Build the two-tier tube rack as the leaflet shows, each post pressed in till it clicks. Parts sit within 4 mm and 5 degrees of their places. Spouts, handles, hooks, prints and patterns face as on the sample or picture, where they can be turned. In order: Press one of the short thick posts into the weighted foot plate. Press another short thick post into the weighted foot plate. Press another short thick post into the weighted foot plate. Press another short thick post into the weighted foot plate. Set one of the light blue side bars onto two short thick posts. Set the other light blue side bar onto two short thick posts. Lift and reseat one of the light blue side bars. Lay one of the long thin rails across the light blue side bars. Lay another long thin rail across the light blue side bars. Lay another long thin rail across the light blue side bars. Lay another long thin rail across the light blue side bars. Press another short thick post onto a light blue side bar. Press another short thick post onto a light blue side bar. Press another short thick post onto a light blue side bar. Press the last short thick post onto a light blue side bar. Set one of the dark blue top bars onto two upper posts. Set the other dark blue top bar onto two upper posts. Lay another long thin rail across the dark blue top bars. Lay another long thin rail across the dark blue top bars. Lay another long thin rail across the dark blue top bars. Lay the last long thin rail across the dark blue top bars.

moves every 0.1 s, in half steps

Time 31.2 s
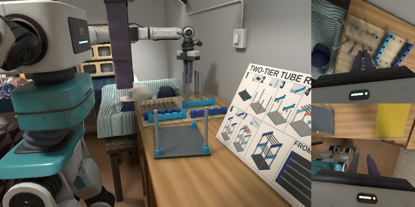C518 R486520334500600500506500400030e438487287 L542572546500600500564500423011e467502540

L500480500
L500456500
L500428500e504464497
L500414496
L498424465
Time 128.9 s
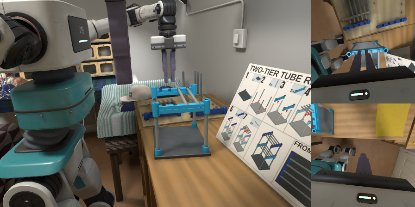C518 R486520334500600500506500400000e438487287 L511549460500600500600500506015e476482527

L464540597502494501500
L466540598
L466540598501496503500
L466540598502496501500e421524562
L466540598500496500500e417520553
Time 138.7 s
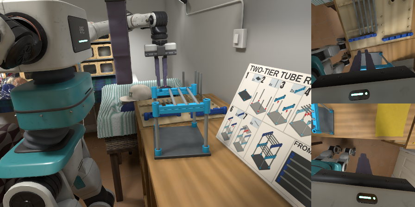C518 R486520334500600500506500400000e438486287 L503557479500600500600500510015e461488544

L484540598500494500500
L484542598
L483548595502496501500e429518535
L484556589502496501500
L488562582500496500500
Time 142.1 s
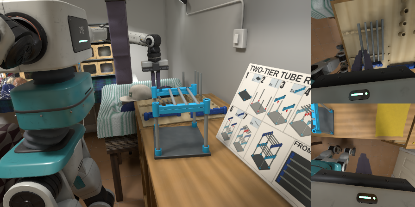C518 R486519334500600500506500400000e438486287 L497576516500600501599499516008e435499557

L503410452
L502416440499502502500
L504428428499504502500
L506438417
L507448411500504500500
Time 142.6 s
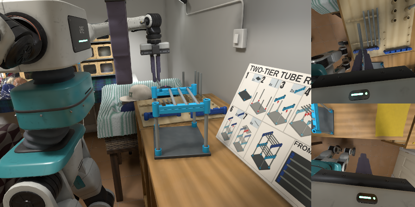C518 R486520334500600500506500400000e438486287 L498557500500600501599500514008e446491553

L507458406500506500500e570462458
L507468402499506502500e571460452
L508474400
L507480397498504499500
L507484397498506499500
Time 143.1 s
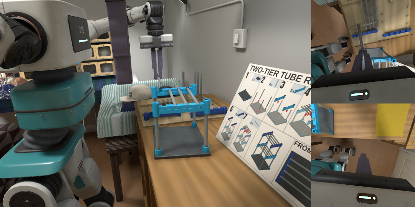C518 R486519334500600500506500400000e438486287 L500548470500600501600500508008e466482539

L507484397498506499500
L508486396498504499500
L506492395500504500500e552476415
L504500398499506502500
L507516406
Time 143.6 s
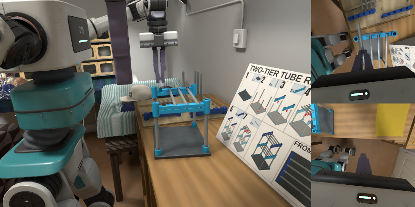C518 R486520334500600500506500400000e438486287 L501546444499600502600501504008e481477516

L506532421498504499500
L505540453
L501538480
L500524496
hold
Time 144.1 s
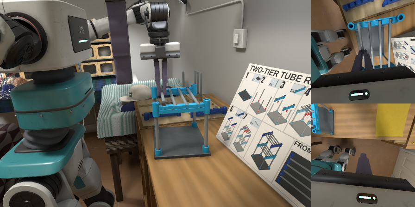C518 R486519334500600500506500400000e438486287 L502554432499600501600501502008e487480505

hold
hold
L501504503
L501510503
L499514502
L499516502
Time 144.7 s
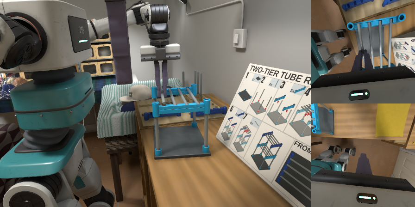C518 R486520334500600500506500400000e438486287 L502556433500600501600500502008e487481505

L500516500
L500512500
L499512502
hold
L499508502500500500500
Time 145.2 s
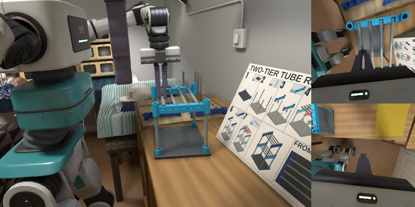C518 R485520334500600500506500400000e438486287 L502558433500600501600500502008e487482506

hold
L501508503
L501516503
L501524503
L499520502
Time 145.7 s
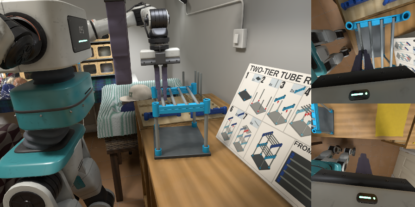C518 R485520334500600500506500400000e438486287 L502559433500600501600500502008e488483505

L499514502
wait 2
L499508502
L499504502499500502511
L499502502
hold
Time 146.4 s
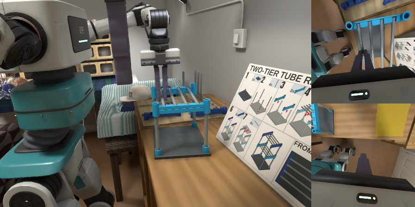C518 R486520334500600500506500400000e438486287 L502559433500600501600500502019e487483506

hold
hold
hold
L500476500
L503454504
L515440526501506498500
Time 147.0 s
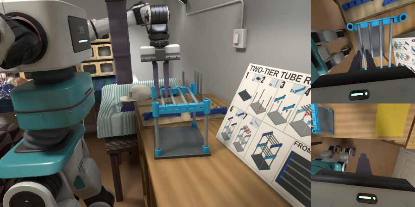C518 R486519334500600500506500400000e438486287 L502555433500600500600500502019e487481506

L529440556504512497505
L541458581504518497500
L546482592504520497500e471496559
L550498597505522496500
L551506600507522495500
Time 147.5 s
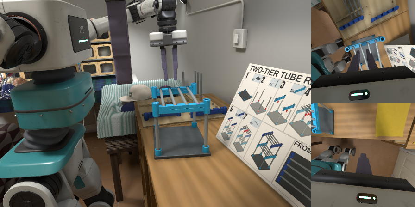C518 R486519334500600500506500400000e438486287 L513546454503600503599497486024e479479521

L549510599506522497500
L550508597506522497500
L549508599507522495500
L549510599507522495500
L549510599506522497500
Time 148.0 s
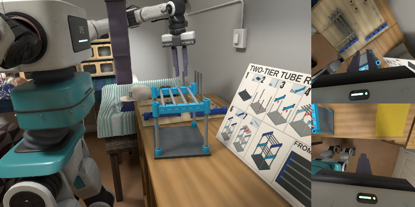C518 R486520334500600500506500400000e438486287 L525548479508599507594495467024e472484533

L552508598506522497506e478506524
L552508598506522497500
L550508597507522495500
L549510599509520496500
L549508599508520498500
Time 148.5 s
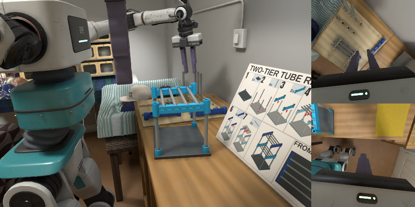C518 R486520334500600500506500400000e438486287 L539550506512599510586495449030e467487539

L550508597508522498500
L550508597509522496500
L552508598509522496500
L550510597508522498500
L550510593508522498500
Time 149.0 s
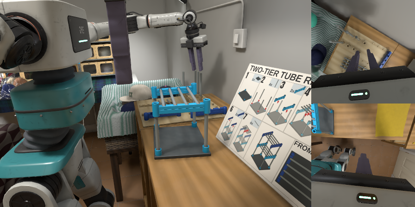C518 R486519334500600500506500400000e438486287 L554553536517598514572498431030e469490538

L545514585508520498500
L535518562506514497500
L524518540505508498500
L513510518504504497500
L505504503
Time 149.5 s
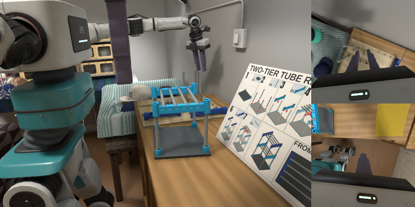C518 R486520334500600500506500400000e438486287 L562557551519597516564500423030e474493533

hold
hold
L503516499
L504534497
L502550496
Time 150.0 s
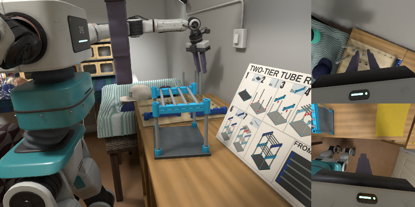C518 R486520334500600500506500400000e438486287 L562561551520597517564500423030e474495533

L501556498
L500548500
L500534500
L500518500
hold
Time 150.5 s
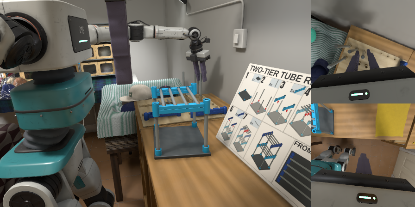C518 R486520334500600500506500400000e438486287 L562572551520597517564500423030e474500533

L500500500
L500500500500500500470
hold
hold
hold
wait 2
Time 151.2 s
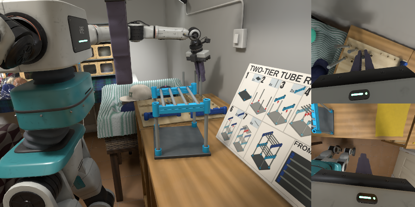C518 R486520334500600500506500400000e438486287 L562572551520597517564500423011e474500533

hold
hold
L500478500
L500454500
L499430497
L496414491
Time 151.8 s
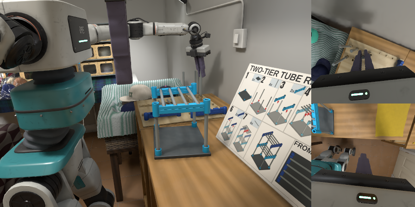C518 R486520334500600500506500400000e438486287 L563563550520596517564500423011e474496533

L492410473e492452502
L487416452e489452503
L481430433
L476444422
L474456413
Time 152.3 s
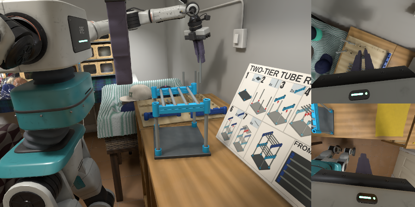C518 R486520334500600500506500400000e438486287 L558542536520596517564500423011e471485535

L474464409
L474470405
L474472405
L474474405
L474474405
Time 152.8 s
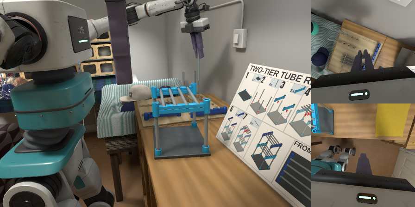C518 R486520334500600500506500400000e438486287 L551533511520596517564500423011e471479532

L472474404
L474474405e514474469
L474474405
L473474406
L473474406
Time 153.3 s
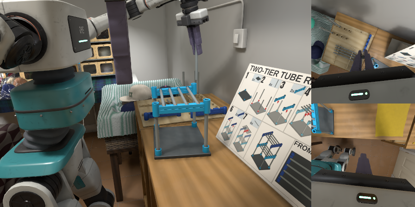C518 R486520334500600500506500400000e438486287 L544526484520596517564500423011e476473523

L473474406
L475478407
L476486417
L484500441
L491512466
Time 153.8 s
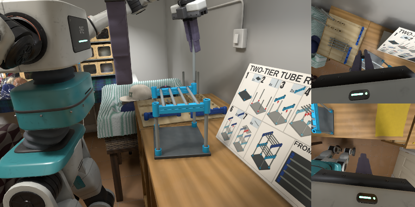C518 R486520334500600500506500400000e438486287 L537521462520596518564501423011e481469511

L497512485
hold
L500500500
hold
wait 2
L502504501
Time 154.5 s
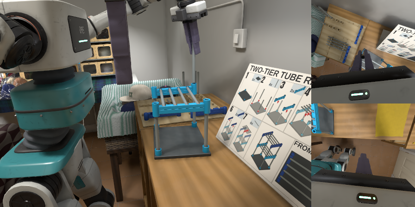C518 R486520334500600500506500400000e438486287 L537523460520597517564500423011e481469510

L502510501498500499500
L502518501
L499524502
L500528500
L500528500
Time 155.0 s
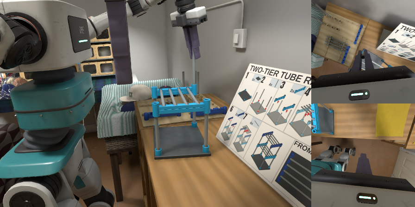C518 R486520334500600500506500400000e438486287 L537528460520597516564499423011e482472511

L500526500e501504503
L500522500
L500526500
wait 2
L502520501
L502512501
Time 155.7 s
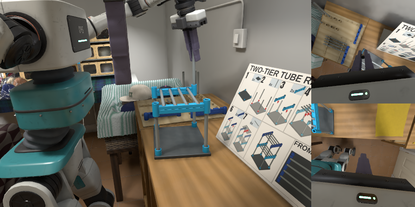C518 R485520334500600500506500400000e438486287 L537530460521597516564499423011e482472512

L500508500
L500504500502500501515
L500502500
hold
hold
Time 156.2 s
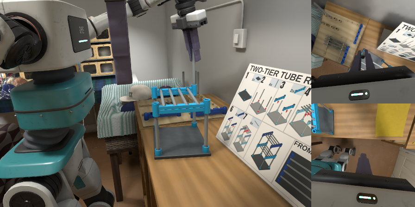C518 R486520334500600500506500400000e438486287 L537530460520597516564500423025e482472511

hold
hold
hold
hold
L500478500500500500504
L500454500
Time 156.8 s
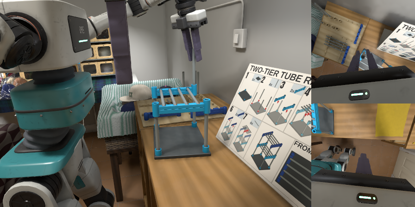C518 R486519334500600500506500400000e438486287 L537528460520597517564500423026e481471511

L500428500
L502416505
L508430532501500498500
L516458563502500496500
L522496586505500496500
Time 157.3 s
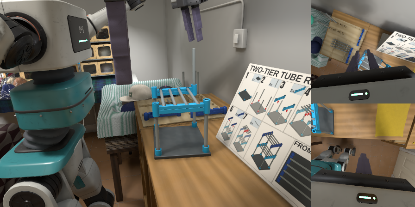C518 R486520334500600500506500400000e438486287 L539511467521596517564500423030e478465512

L524526596506500494500
L522542595506500494500
L523544594505500496500
L523546594505500496500e475524550
L523546594506500494500
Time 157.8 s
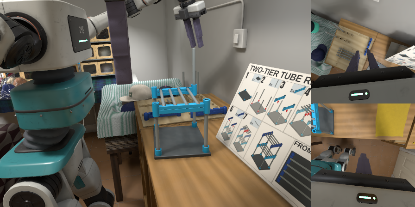C518 R486519334500600500506500400000e438486287 L544519490525595521564500423030e472472527

L523542594506500494500
L523544594505500496500
L523544594506500494500
L523544594506500494500
L523542594506500494500
